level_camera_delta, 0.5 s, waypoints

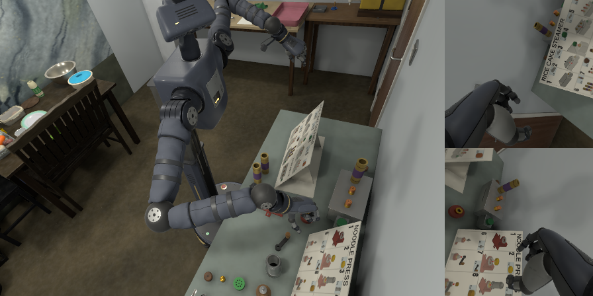R 147 820 365, 25 88 -40, 84 0 54, 33, tips 14 14 124, 15 80 125, 7 44 74, -10 40 66, -21 40 59. L 266 722 1154, 32 91 27, -65 0 76, 32, tips 15 -15 124, 15 -79 126, 6 -43 74, -10 -41 66, -22 -39 59. Base. Camera 1963, -12 74 66, 99 15 0

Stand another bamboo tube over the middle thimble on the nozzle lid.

R463558676501446502501t500501500i500500500m500500500r500500500l500500500 L500500500500500500501t500500500i500500500m500500500r500500500l500500500 B500500500
